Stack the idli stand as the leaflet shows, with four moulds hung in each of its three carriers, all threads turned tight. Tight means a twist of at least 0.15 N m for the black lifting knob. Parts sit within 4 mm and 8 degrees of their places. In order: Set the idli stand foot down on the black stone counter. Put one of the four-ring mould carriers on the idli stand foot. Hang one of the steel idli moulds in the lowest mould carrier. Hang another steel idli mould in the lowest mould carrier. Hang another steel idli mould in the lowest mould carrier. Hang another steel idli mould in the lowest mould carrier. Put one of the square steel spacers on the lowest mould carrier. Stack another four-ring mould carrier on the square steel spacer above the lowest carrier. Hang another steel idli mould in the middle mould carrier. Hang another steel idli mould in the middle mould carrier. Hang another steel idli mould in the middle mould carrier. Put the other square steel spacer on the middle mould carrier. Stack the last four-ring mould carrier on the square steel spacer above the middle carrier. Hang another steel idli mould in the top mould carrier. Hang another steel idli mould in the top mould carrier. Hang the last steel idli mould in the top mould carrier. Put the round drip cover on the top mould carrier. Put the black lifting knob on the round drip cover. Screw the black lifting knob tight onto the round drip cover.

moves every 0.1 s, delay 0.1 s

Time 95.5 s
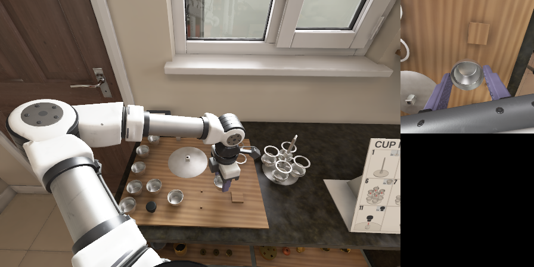C543 R521639337500600500528500404053e439556310 E485543

R552485514
R552485514
R553485514
R553485513
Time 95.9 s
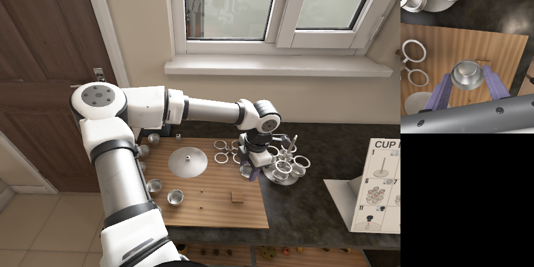C543 R542633342499600500528500404053e457555322 E485543

R553485514
R551486513
R545491512
R537498510
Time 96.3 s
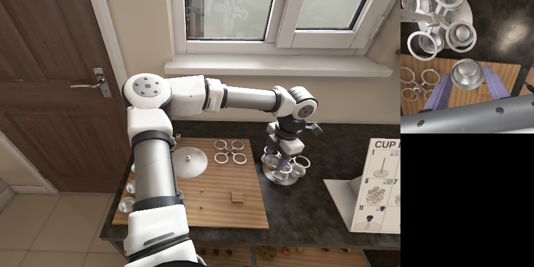C543 R564627348499600500528500404053e477555329 E485543

R523505506
R511509503
R502507501
R500503500500500499500
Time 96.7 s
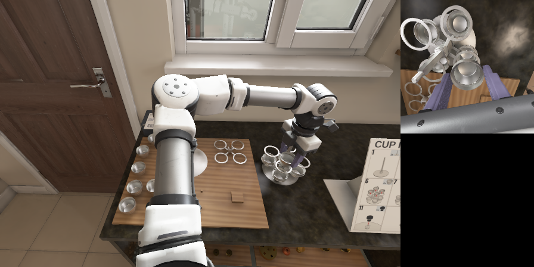C543 R575628351499600500528500404053e488557331 E485543

hold
hold
R499503501
R499507501
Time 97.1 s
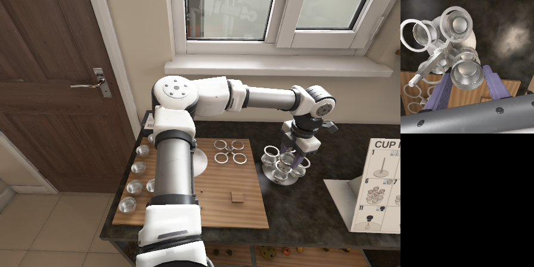C543 R575629351500600500528500404053e487557331 E485543

R499512501
R499515501
R500516500
R500514500
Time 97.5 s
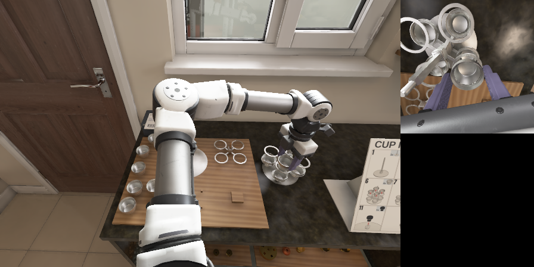C543 R574633351500600500528500404053e487559332 E485543

R500509500
R500504500500500500511
hold
R500501500
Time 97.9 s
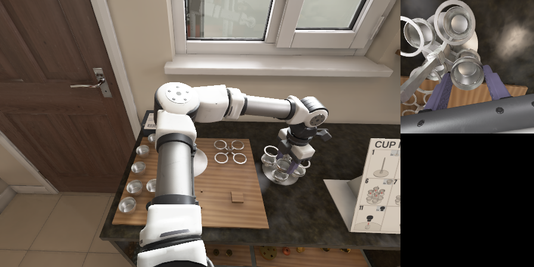C543 R574637351500600500528500404053e488561332 E485543

hold
R500501500
hold
hold
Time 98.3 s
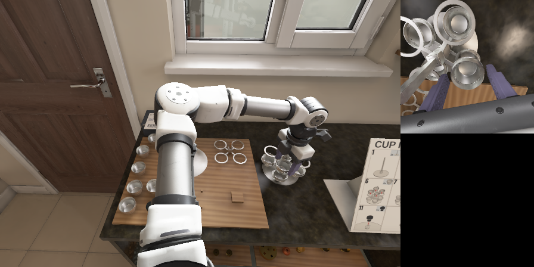C543 R574638351500600500528500404064e488562332 E485543

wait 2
R500494500
R498488500
R489484498
R478485495
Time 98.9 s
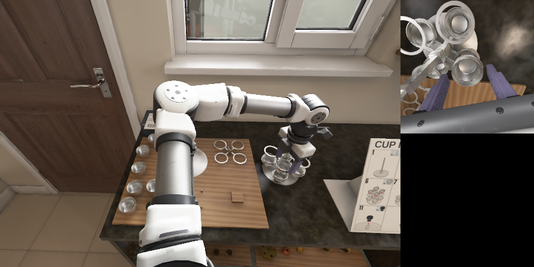C543 R574635351500600500528500404064e487560332 E485543

R463492491
R451500488
R444505487
R444505487
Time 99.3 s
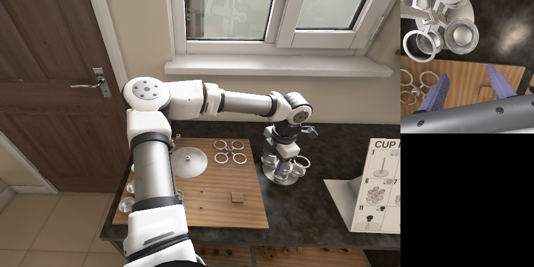C543 R558632347500600500528500404064e474557328 E485543

R444505487
R444505487
R444505487
R444505487
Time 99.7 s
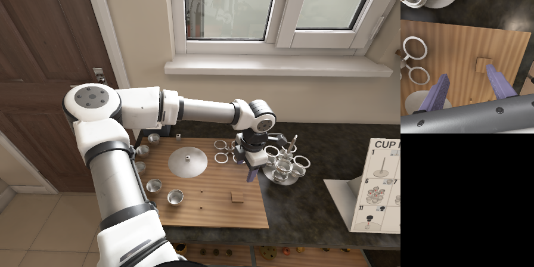C543 R535634342501600500528500404064e452555319 E485543

R443505486
R443505486
R443505487499500501500
R444505487
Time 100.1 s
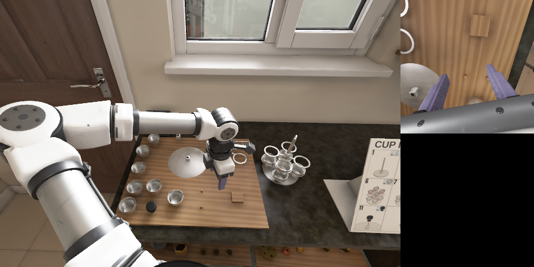C543 R512636336501600501528500404064e433554304 E485543

R444505487
R445505487
R450508488
R458512490
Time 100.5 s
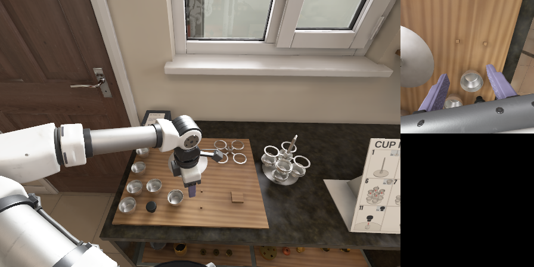C543 R489638331501600500528500404064e419554284 E485543

R474514493
R488514497
hold
R499503500
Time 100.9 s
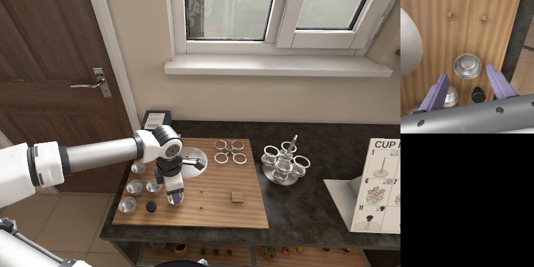C543 R480643329500600500528500404064e413557274 E485543

R500500500
hold
R500501500
R500505500
R500510500
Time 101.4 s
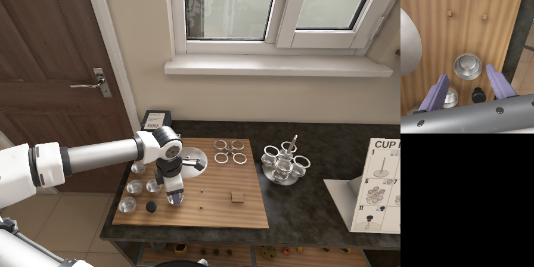C543 R480644329500600500528500404064e413557274 E485543

R500515500
R500518499
R501514499
R501507500500500500480
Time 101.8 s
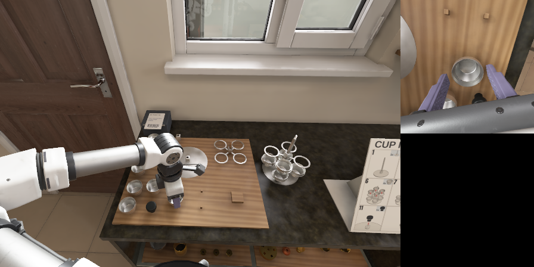C543 R480650329500600500528500404064e413560276 E485543

R500503500
R499502500
hold
hold
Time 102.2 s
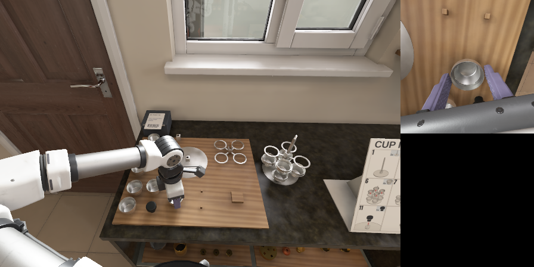C543 R480651329500600500528500404053e413561276 E485543

R500500500
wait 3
R501494500
R504488502
R514482509
R526480518
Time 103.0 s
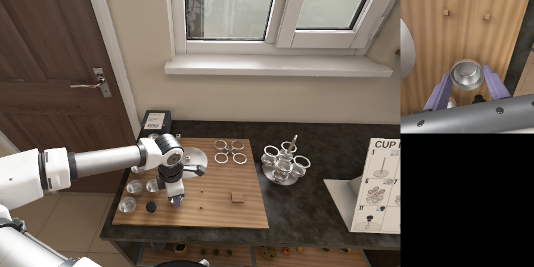C543 R480649329500600500528500404053e414560276 E485543

R538482527
R545485532
R549487534501500500500
R549487534
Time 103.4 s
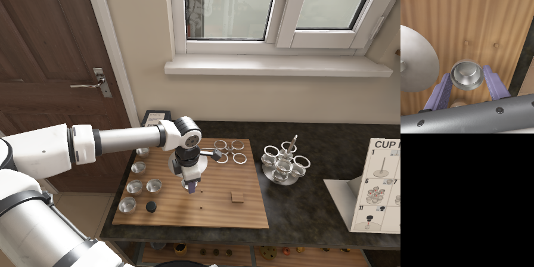C543 R494642339500600499528500404053e422558291 E485543

R549487534
R549487534
R549487534
R549487534
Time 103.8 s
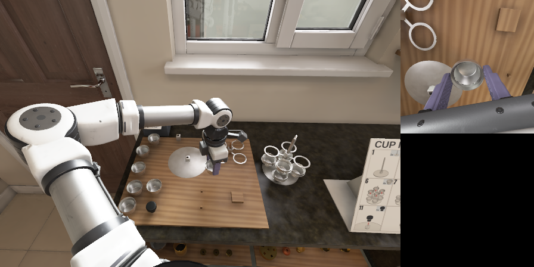C543 R514637352500600500528500404053e437558310 E485543

R549487534
R549487534
R549487534
R549487533
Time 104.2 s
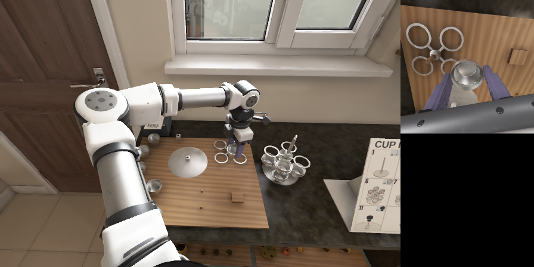C543 R534632366499600499528500404053e457559323 E485543

R549488530
R549489525
R550491518
R551492510
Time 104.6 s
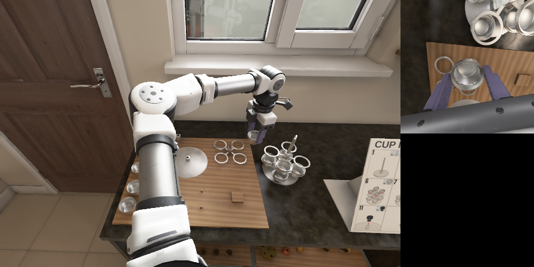C543 R554627378499600499528499404053e479560331 E485543

R552494500
R552496492501500499500
R548502486
R542507484
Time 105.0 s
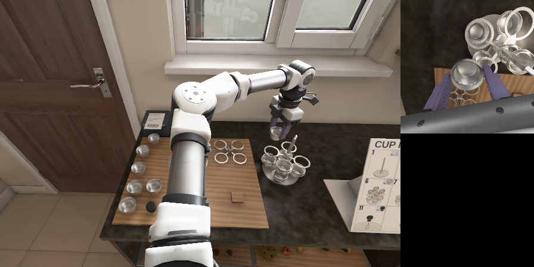C543 R575624379499600500528500404053e498561332 E485543

R527512488
R512513495
R502509499
hold
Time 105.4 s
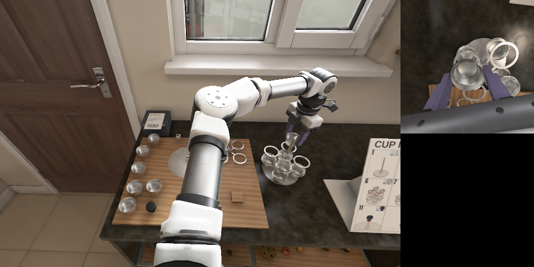C543 R587628374500600500528500404053e508564332 E485543

hold
hold
R500503500
R500506501
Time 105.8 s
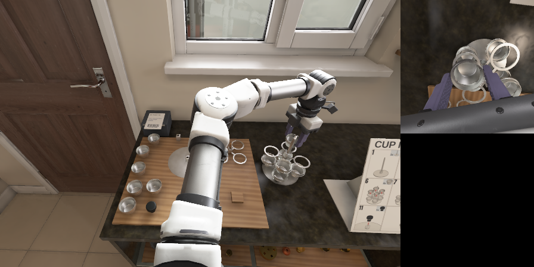C543 R587629374500600500528500404053e508564332 E485543

R500512501
R499515501
R499516500
R499512500
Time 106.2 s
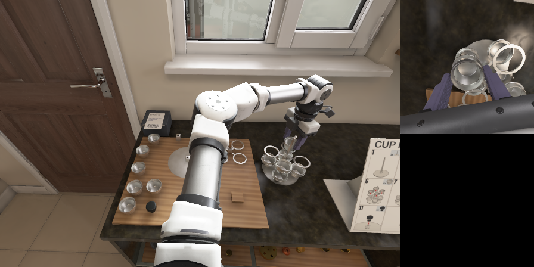C543 R587634375500600500528500404053e508567333 E485543

R500508500
R500504500500500500511
R500502500
R500502500
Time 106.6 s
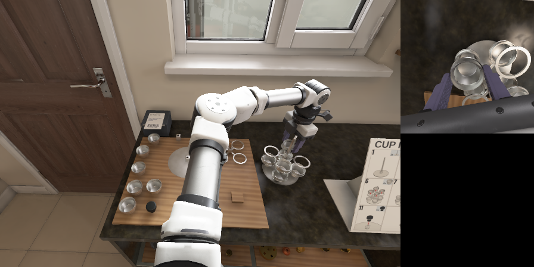C543 R587637375500600500528500404053e508568333 E485543

hold
hold
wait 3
R500494500
R499487501
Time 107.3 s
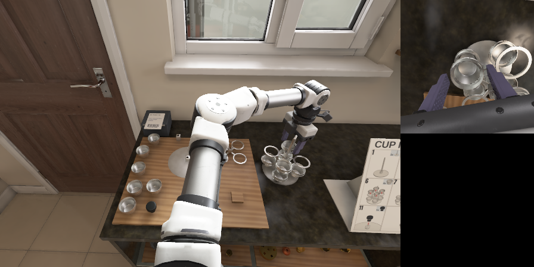C543 R587638375500600500528500404064e508569333 E485543

R497478504
R493475508
R484477513
R475485516
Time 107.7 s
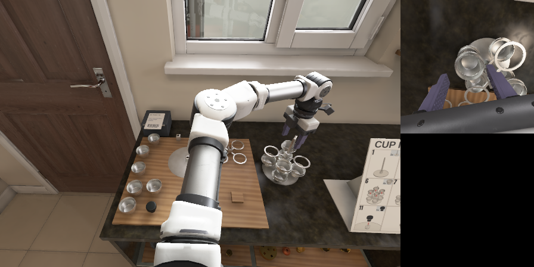C543 R586630376500600500528500404064e507565332 E485543

R464494514
R457500507
R450503496
R447505487
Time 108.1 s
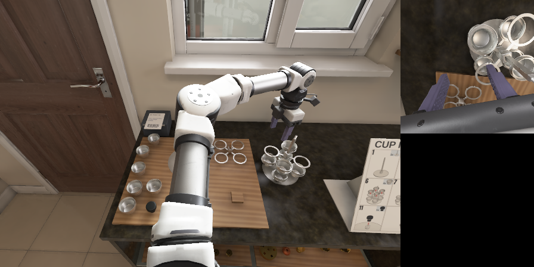C543 R573627381500600500528500404064e496563333 E485543

R446506481
R445507479
R445506478
R444506478499500501500
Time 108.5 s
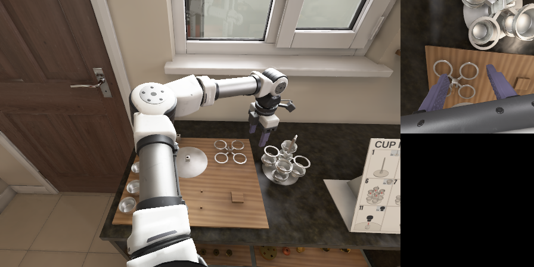C543 R551629375500600501528501404064e473560329 E485543

R445506478
R445507479
R445507479
R445506479
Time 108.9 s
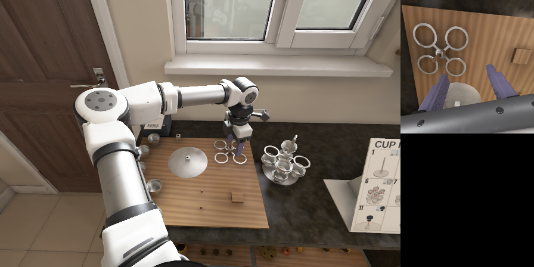C543 R528631366500600501528501404064e452558320 E485543

R445506478
R445506478
R445506479
R445506479
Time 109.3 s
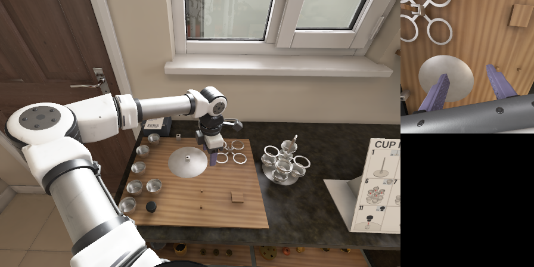C543 R506634357500600501528500404064e433558306 E485543

R445506479
R445506478
R445506479
R446507479
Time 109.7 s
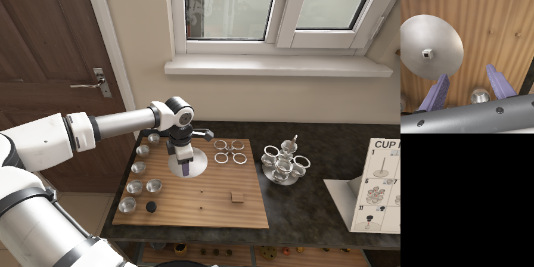C543 R483636349500600501528501404064e419558287 E485543

R450509481
R458512484
R474515490
R488515495
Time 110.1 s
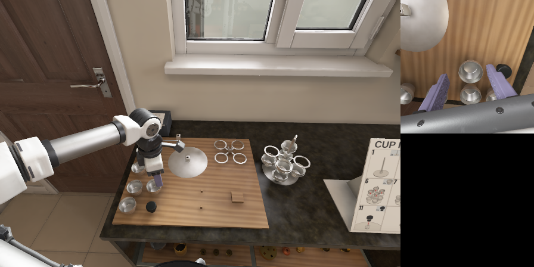C543 R463639341500600501528501404064e411559270 E485543

R497509499
hold
hold
R500505500
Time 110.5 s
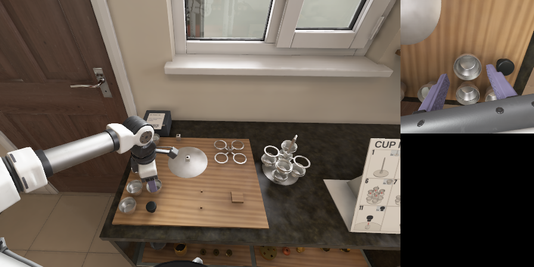C543 R460643340500600500528500404064e410561268 E485543

R500511500
R499516500
R499518500
R500514500
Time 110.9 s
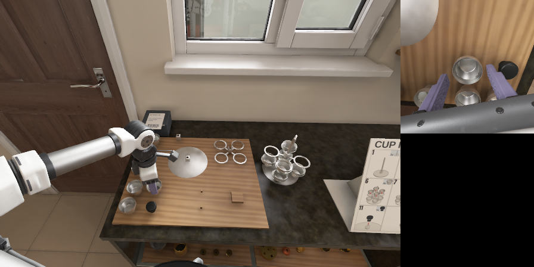C543 R460648340500600500528500404064e410563269 E485543

R500507500500500501480
R500503500
R500502500500500500500
hold
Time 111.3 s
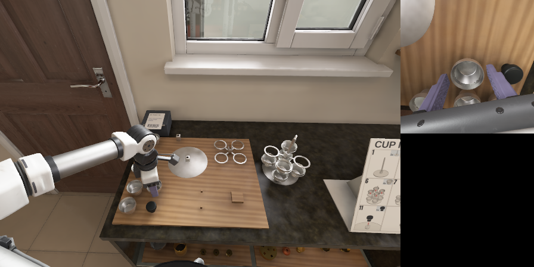C543 R460651340499600500528500404061e410565270 E485543

hold
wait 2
R500495500
R503489501
R515482504
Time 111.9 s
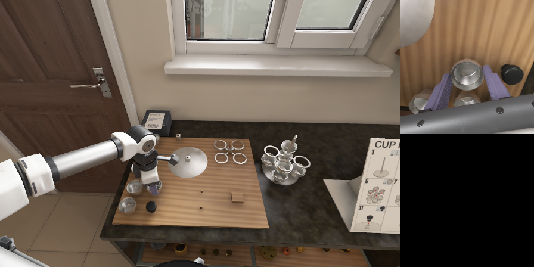C543 R460651340500600500528500404053e410565270 E485543

R529481508
R543483512
R552487514
R557488515
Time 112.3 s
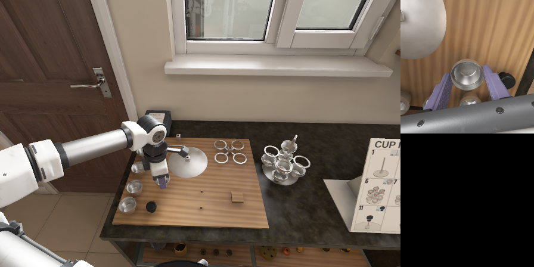C543 R470644343500600500528500404053e413561277 E485543

R557489515
R556489516
R556489516
R557489516
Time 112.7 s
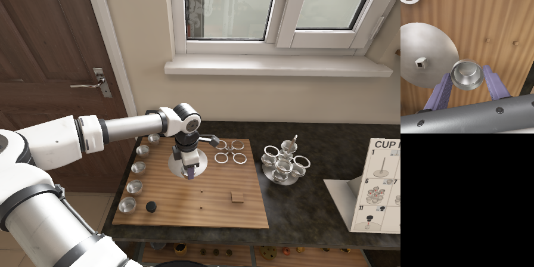C543 R493639349499600500528500404053e424559295 E485543

R557489515
R556488515
R556488515
R557488516
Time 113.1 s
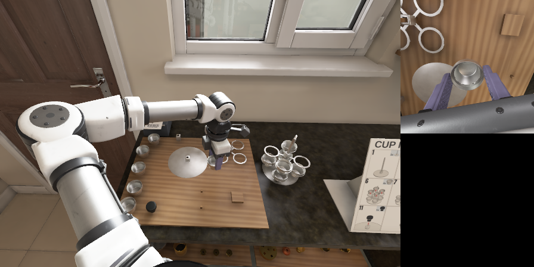C543 R516635355499600500528500404053e440558312 E485543

R557489516
R557489516
R556488515
R556488515501500499500
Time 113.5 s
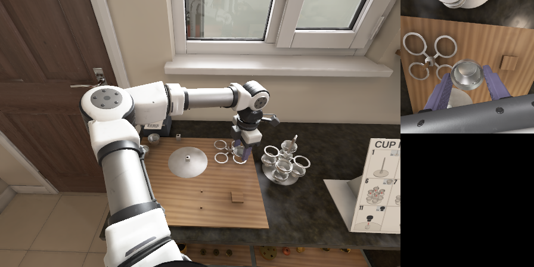C543 R539630361499600499528500404053e459558324 E485543

R555489515
R551494514
R543499512
R527506507
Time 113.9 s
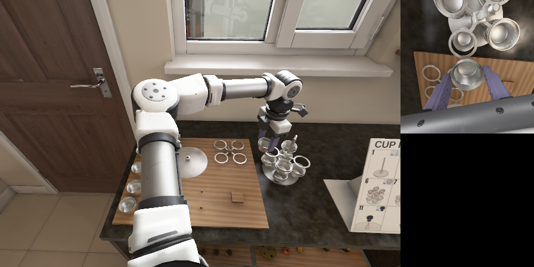C543 R562626367499600500528500404053e480559330 E485543

R511510504
R502509501
hold
hold
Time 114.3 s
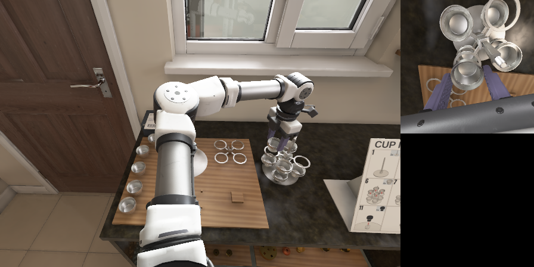C543 R569629369500600500528500404053e487561332 E485543

hold
R500502501
R500506501
R500512501
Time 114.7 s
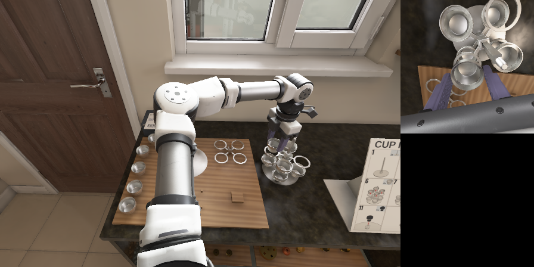C543 R569630369500600500528500404053e487561332 E485543

R500515500
R500515500
R500512500
R500508500
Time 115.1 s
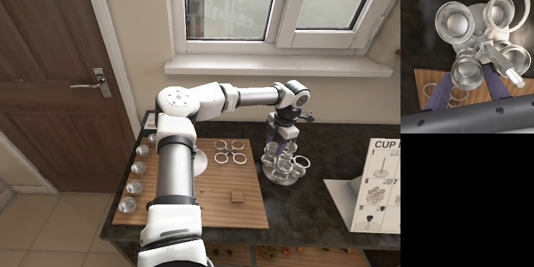C543 R569636369500600500528500404053e488564333 E485543

R500504500500500500512
R500502500
R500502500
hold
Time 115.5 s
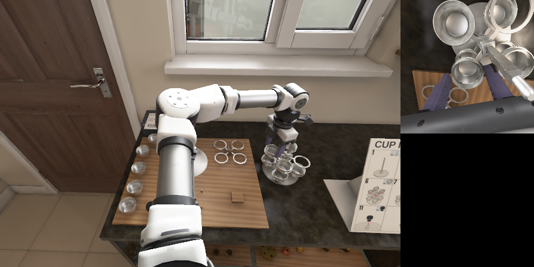C543 R569637369500600500528500404063e488565333 E485543

hold
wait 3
R499494500
R498488500
R489483503500497500500
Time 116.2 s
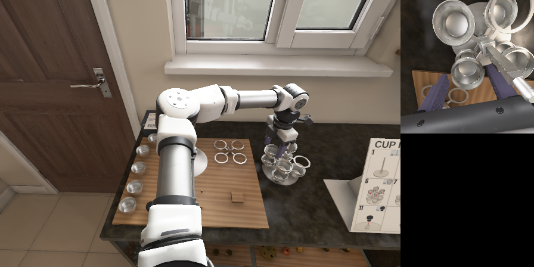C543 R569637369500600500528500404065e488565333 E485543

R477484506500493500500
R462490510500489500500
R450497512500486500500
R444501514499483500500
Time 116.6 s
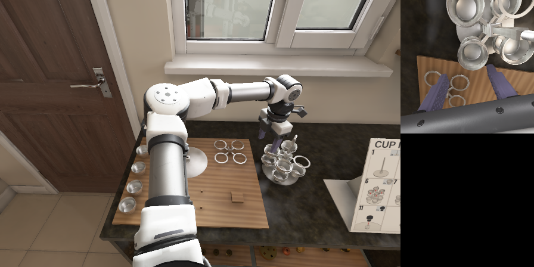C543 R560631372500600500536500407065e480561331 E485543

R443501514499483500500
R443501514500483500500
R443502514500483500500
R443502514500483500500
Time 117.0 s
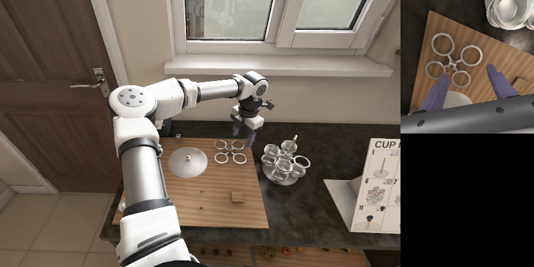C543 R537631377500600500557500418065e464560326 E485543

R443502514500484500500
R443501514500484500500
R443501514500483500500
R443502514500483500500
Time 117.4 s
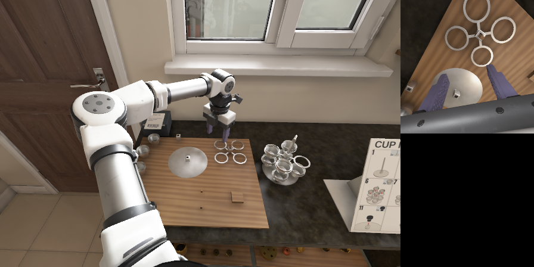C543 R514632383500600500575500434065e451560320 E485543

R443502514500484501500
R443501515500483501500
R443501514500483500500
R443502514500483500500
